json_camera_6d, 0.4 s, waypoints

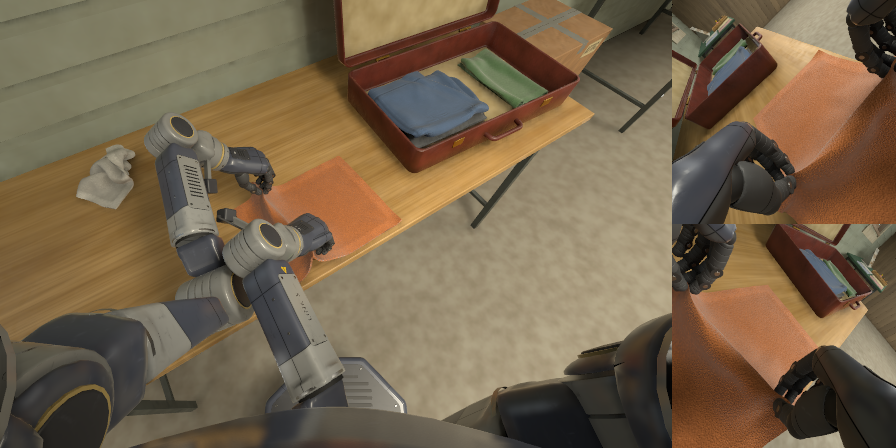R -65 51 681, 0 50 86, 56 -72 41, 1, tips 16 45 121, 21 61 125, 4 60 125, -13 55 122, -27 57 109. L -183 -82 753, 1 49 87, -91 37 -20, 0, tips 17 -43 122, 20 -58 125, 3 -55 124, -13 -51 122, -27 -53 109. Base. Head 0 60. Camera 1500, 0 -50 -87
{"right": {"position": [-0.065, 0.051, 0.681], "rotation": [-0.827, -0.485, 0.284, 0.562, -0.716, 0.414], "gripper": 0.001, "thumb": [0.016, 0.045, 0.121], "index": [0.021, 0.061, 0.125], "middle": [0.004, 0.060, 0.125], "ring": [-0.013, 0.055, 0.122], "little": [-0.027, 0.057, 0.109]}, "left": {"position": [-0.183, -0.082, 0.753], "rotation": [0.424, 0.787, -0.448, -0.906, 0.371, -0.205], "gripper": 0.000, "thumb": [0.017, -0.043, 0.122], "index": [0.020, -0.058, 0.125], "middle": [0.003, -0.055, 0.124], "ring": [-0.013, -0.051, 0.122], "little": [-0.027, -0.053, 0.109]}, "base": [0.000, 0.000, 0.000], "head": [0.002, 1.049]}

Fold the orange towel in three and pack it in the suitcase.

{"right": {"position": [-0.068, 0.028, 0.640], "rotation": [-0.827, -0.485, 0.284, 0.562, -0.716, 0.414], "gripper": 0.000, "thumb": [0.018, 0.064, 0.112], "index": [0.020, 0.044, 0.119], "middle": [0.005, 0.053, 0.122], "ring": [-0.013, 0.055, 0.122], "little": [-0.027, 0.057, 0.109]}, "left": {"position": [-0.185, -0.105, 0.712], "rotation": [0.424, 0.786, -0.450, -0.906, 0.373, -0.201], "gripper": 0.000, "thumb": [0.018, -0.066, 0.111], "index": [0.020, -0.040, 0.118], "middle": [0.004, -0.049, 0.122], "ring": [-0.013, -0.051, 0.122], "little": [-0.027, -0.053, 0.109]}, "base": [0.000, 0.000, 0.000], "head": [0.002, 1.049]}
